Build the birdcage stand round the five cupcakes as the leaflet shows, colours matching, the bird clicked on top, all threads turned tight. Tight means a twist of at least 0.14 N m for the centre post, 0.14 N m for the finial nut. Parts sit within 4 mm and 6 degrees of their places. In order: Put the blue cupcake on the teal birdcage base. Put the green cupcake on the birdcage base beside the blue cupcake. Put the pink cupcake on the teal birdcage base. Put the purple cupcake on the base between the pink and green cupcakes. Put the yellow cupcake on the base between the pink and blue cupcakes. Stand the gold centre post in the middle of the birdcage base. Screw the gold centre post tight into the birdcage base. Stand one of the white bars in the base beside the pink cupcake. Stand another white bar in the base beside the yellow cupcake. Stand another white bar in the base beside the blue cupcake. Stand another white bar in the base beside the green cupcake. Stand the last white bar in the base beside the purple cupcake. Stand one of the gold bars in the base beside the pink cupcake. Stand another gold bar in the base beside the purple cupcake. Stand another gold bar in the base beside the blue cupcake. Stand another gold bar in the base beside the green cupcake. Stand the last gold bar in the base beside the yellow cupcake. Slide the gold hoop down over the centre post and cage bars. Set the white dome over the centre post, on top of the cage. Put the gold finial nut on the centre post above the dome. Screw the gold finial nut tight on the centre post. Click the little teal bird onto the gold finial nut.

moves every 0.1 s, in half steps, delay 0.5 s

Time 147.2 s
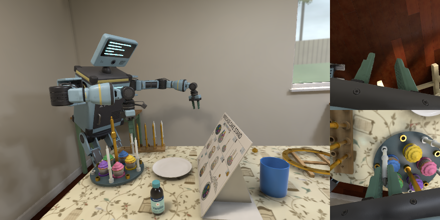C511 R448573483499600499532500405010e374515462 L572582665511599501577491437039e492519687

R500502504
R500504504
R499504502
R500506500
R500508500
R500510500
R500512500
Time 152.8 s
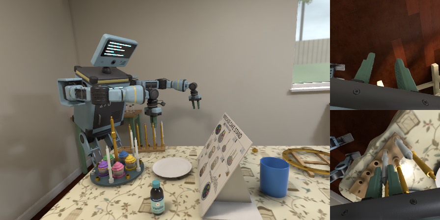C511 R477581527500600500575500434011e410520488 L572582666511599500577491437039e492519687

R487412500
R462410501500498500500
R437422504500496500500e465452467
R414446506500494500500
R400472508501492503500
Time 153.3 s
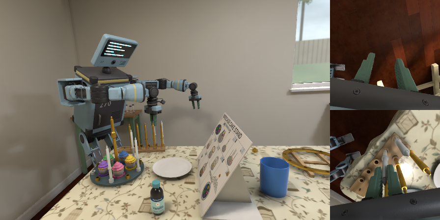C511 R477576527500600500575500434010e410517487 L572582665511599500577491437039e492519687

R393494508501490503500
R393504504499490502500
R392512492500490500500
R395516476502490501500
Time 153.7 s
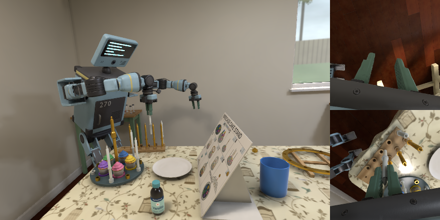C511 R470558528501600500576499435010e406507483 L572582666511599500577491437039e492519687

R404518456501490503500
R415518437501490503500e402510455
R433516419500490500500e391510458
R449514407500492500500e391514467
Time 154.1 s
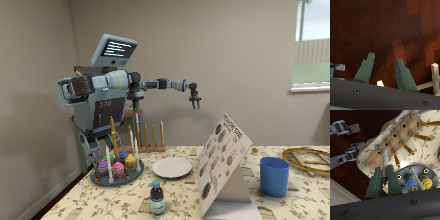C511 R448554529501600500580500440010e394505473 L572582666511599500577491437039e492519687

R462514402499492502500e400518476
R468516399499492502500e407518484
R473520399500492500500e414514492
R475526404500492500500
